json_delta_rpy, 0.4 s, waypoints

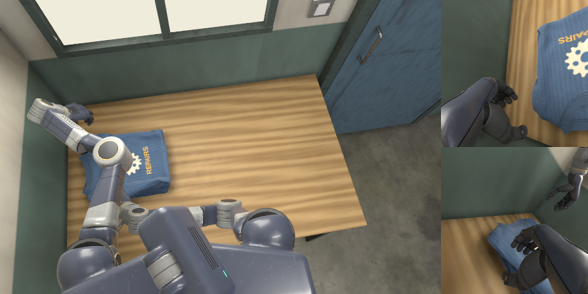R 327 258 112, 12 21 -97, 80 55 22, 47, tips 15 16 124, 21 78 125, 4 78 125, -13 79 122, -27 81 109. L 637 352 196, 0 30 -95, -61 76 24, 52, tips 15 -14 124, 21 -80 125, 4 -80 125, -13 -80 122, -27 -83 109. Base. Camera 4 -69 1314, 38 -8 -92, -17 -99 2

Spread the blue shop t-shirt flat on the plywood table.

{"right": {"position": {"x": 17.2, "y": 73.0, "z": -26.6}, "rotation": {"roll": 3.0, "pitch": -14.5, "yaw": -5.4}, "thumb": {"thumb_x": 0.0, "thumb_y": 0.3, "thumb_z": 0.4}, "index": {"index_x": 0.1, "index_y": -0.3, "index_z": 0.0}, "middle": {"middle_x": 0.2, "middle_y": -0.6, "middle_z": -0.7}, "ring": {"ring_x": 0.0, "ring_y": 0.3, "ring_z": 0.0}, "little": {"little_x": 0.0, "little_y": 0.6, "little_z": 0.0}}, "left": {"position": {"x": -2.4, "y": 21.4, "z": -82.7}, "rotation": {"roll": -5.6, "pitch": -5.5, "yaw": 24.3}, "thumb": {"thumb_x": 0.2, "thumb_y": 0.0, "thumb_z": 0.0}, "index": {"index_x": 0.0, "index_y": 0.3, "index_z": 0.0}, "middle": {"middle_x": 0.0, "middle_y": -0.1, "middle_z": 0.0}, "ring": {"ring_x": 0.0, "ring_y": -0.2, "ring_z": 0.0}, "little": {"little_x": 0.1, "little_y": -0.2, "little_z": 0.0}}, "base": {"forward": 0.0, "left": -0.1, "turn_left": 0.0}}
